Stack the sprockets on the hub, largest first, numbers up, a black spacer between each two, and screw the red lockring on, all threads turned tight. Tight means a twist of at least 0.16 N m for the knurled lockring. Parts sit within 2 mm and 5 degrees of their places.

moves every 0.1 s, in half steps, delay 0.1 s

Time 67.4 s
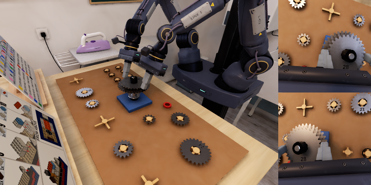C534 R482589415478590463435515575000e528498497 L504589390464591480433490574000e591494410

R504498500 L501496503
R500496504 L508494497
R494490510499498497540 L512488492
R493472512501498498540 L512474487
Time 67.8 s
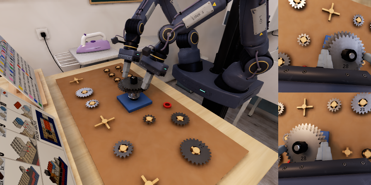C534 R482589416479590462434516574000e527498498 L505588390463591481434489574000e592493409

R495462513503500499540 L513460484500500500540
R495478524503502497540 L527460465502502494540
R488500534505502498540 L543472442504504489540
R486516535508502497500 L551488426505504487540
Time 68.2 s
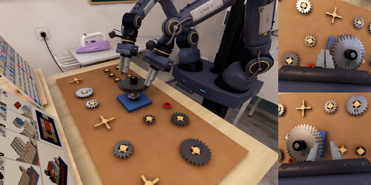C534 R480584420481591464435516574038e528497501 L509581384465592482434490575009e598491405

R487524538509502495500 L555500421505504487540
R486532546516504491500 L558516420506506485540
R481540557522506487500 L556530424507506483540
R477552568527508485500 L556540425507506483540
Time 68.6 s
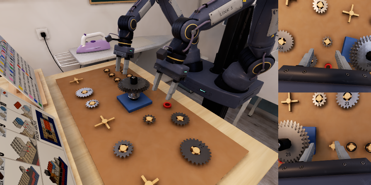C534 R476590430485595474437511577056e526499502 L521583367475596488436493577067e604491395

R474562580528508483500 L555546427507506483536
R473560578526506484500 L553550431506506485500
R476552570524506488500 L551550432503506486500
R482540555519506490500 L552552430504506484500
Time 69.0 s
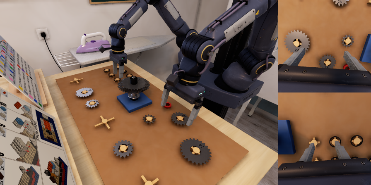C534 R469603446496600494443502582056e520504499 L533593351486599494440497580110e603495385

R492522531511502494500 L549550431506506485500
R498510516 L548548433505504487500
L545544441503504488500
L534532458502504490500
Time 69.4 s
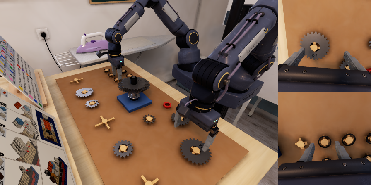C534 R467608452500600502444498583056e516508498 L544605336497600498443499582110e600501376

L521518474502502494500
L511506489
L503500497
hold
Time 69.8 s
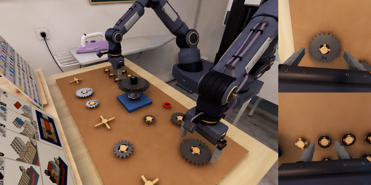C534 R467608452500600502444498583056e516508498 L548608330500600500444500583110e598505371

hold
R500510500498502499500
R499520502496502499500
R499522502
R502518501
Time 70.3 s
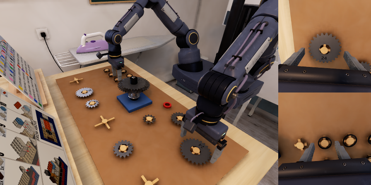C534 R467611452500600500445500583056e515509498 L548608330500600500444500583110e598505371

R502510501
R502502501
hold
R502498501499498502460
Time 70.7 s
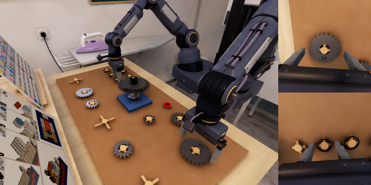C534 R467613452500600500445500583056e514510497 L547608330500600500444500583110e598505371

R502498501499498502460
R502498501500500500460
hold
R502500501500500500460
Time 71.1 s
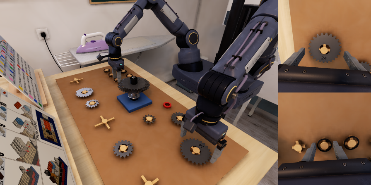C534 R467613452500600500444500583042e514510497 L547608330500600500444500583110e598505371

R502500501500500500490
R502492501500500500490
R502480501500500500490
R506464490
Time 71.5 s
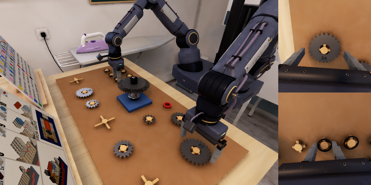C534 R467612452500600500444500583041e514510497 L547608330500600500444500583110e598505371

R517450473500498500500e512488498
R527444455500496500500
R533440440500494500500
R536438431500494500500
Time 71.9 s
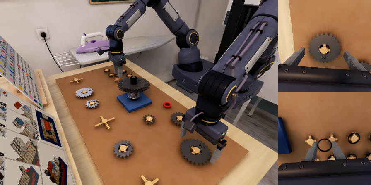C534 R471602445500600500442500582041e517507497 L547608331500600500444501583110e598505371

R540438428500494500500
R540440428500494500500
R540440428500494500500
R540444428500492500500
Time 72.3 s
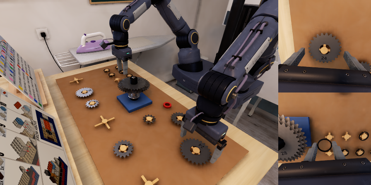C534 R479588429500600500439500579041e521504491 L548608330500600500444500583110e598505371

R541446424500492500500
R541458426500494500500
R541470426498494499500
R536488437
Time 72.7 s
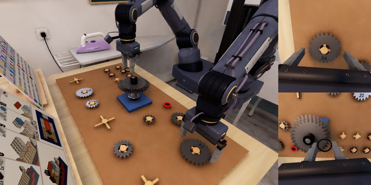C534 R488578412500600500435500576041e524503481 L548608330500600500444500583110e598505371

R526506457500498500500
R514516475500498500500
R506520490
R503516499
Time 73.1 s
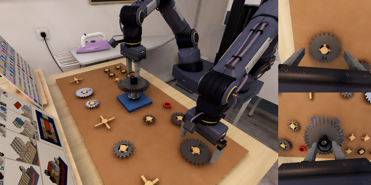C534 R493579403500600500433500574041e525506474 L548608330500600500444500583110e598505371

hold
hold
hold
R502502501 L502500501
R502506501499500502500 L501504503
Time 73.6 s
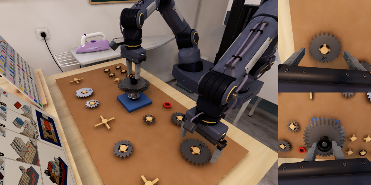C534 R493581403500600500433500574041e525506473 L548608330500600500444500583110e598505371

R502508501497500503500 L499508502
R501506503 L499508502
R501506503 L499508502
R501506503 L499506502
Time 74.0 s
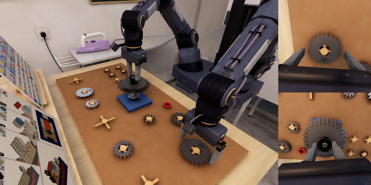C534 R494583403499600499433500574041e525506474 L547610330500600500444500583110e597506371

R501506503 L500506500
R501508503 L502506501
R501508503 L501508503
R502508501 L501508503
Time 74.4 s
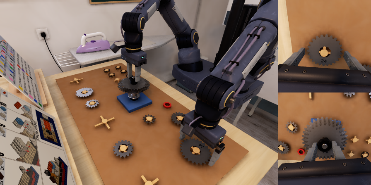C534 R493584403499600499433500574041e525506474 L547612330500600500444500583110e597507370

R502508501 L501506503
R501508503
R501508503
R501508503 L502498501
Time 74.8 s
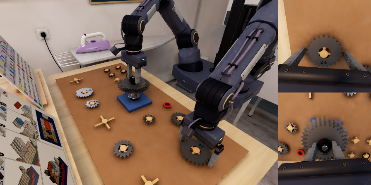C534 R493586403499600499433500574041e524507473 L547613330500600500444500583110e596507370

R501508503
R502508501
R502506501
hold
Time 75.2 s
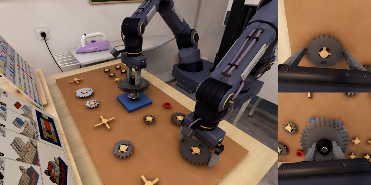C534 R493589403499600499433500574041e524507473 L547613330500600500444500583110e596507370

hold
R501500503500500500510 L501498503500500500460
L501498503500500500460
L501498503500500500460
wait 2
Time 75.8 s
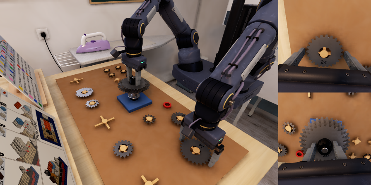C534 R494589403499600499433500574050e524507473 L547613330500600500444500583110e596507370

L500498500500500500460
R501498503 L500496500500500500490
R501486503 L501484503500500500490
R501470503 L497468507500500500490
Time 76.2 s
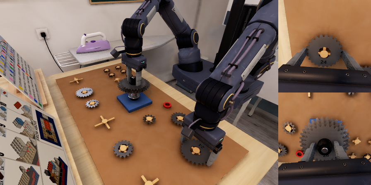C534 R494589403499600499433500574050e524507473 L547613330500600500444500583099e596508370

R501448503 L485456526499500502500
R501436507500500500505 L468452548497498501500
R499446523e503488520 L455452568497496501500
R494470541500502500500 L447454578499496504500
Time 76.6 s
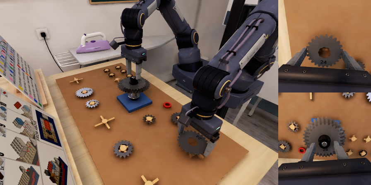C534 R494579403499600499433500574051e526505475 L543605336500600499443501582099e597503374

R491500559502504501500 L444454581499496504500
R493526572 L446454580499496502500
R491540581500504500500 L444452581499496502500
R490546584501508498500 L444454581499494504500
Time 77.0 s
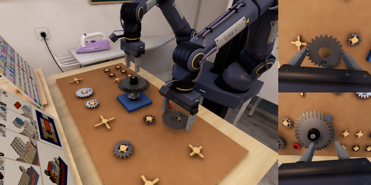C534 R492578415499600500435499576056e526501484 L531595353498600498441501580099e595499384

R491548587503508499500 L443454583499494504500
R492550585502506501500 L444454581497496503500
R493550583500504500500 L444456581497496503500
R493548583501506498500 L446460582499496504500
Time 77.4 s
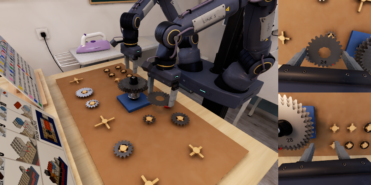C534 R489589434499600500439499579056e527499495 L518585370496600496437501578099e591498393

R492550585502506501500 L442464585499496504500
R491548582502506501500 L442472585499496504500
R493546577 L443482583499496504500
R494542569500504500500 L445492579499496504500
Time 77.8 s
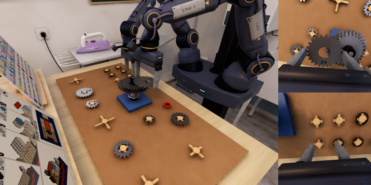C534 R487599450499600501441499581056e527498503 L506578386494600494435501576099e584500402

R496530552502504501500 L458504563499496502500
R498518532 L473512541
R499506513500502500500 L488516519
L496518509
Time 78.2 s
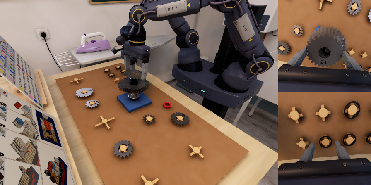C534 R485608464499600502444498583056e527499506 L494578402493600493433501574099e576505410

R503498499 L501512503499500502500
hold
L504498500
hold
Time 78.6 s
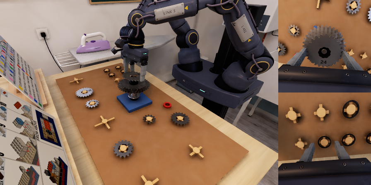C534 R485608464500600501444499583056e527499507 L494581403493599493433500574099e575506410

hold
hold
hold
R503498497 L503498497
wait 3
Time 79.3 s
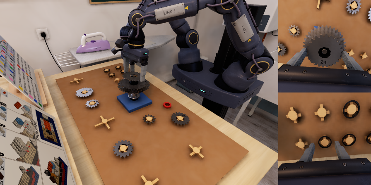C534 R485608464500600501444499583056e527499507 L494581403493599493433500574099e575506410

hold
R504502500 L504502501
R504506500498498499500 L504506501502500501500
R502508501 L504506500
R502506501 L503504499
R502506501 L503504499
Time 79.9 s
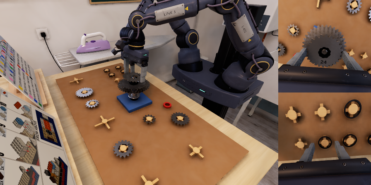C534 R485610464500600501444500583056e526499507 L494582403492599493433500574099e575506410

R502508501 L503502499
R502508501 L501500498
R504506501 L501500498
R504506501 L503500499503500497500
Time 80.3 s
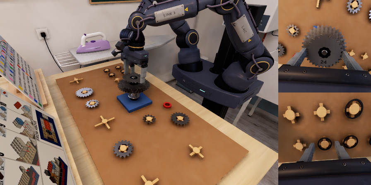C534 R485611464500600501444500583056e525500506 L494583403492599493433500574099e575506410

R503506499 L503500499505500493500
R503504499 L503502499505500493500
L504502500507500494500
L504504500507500494500
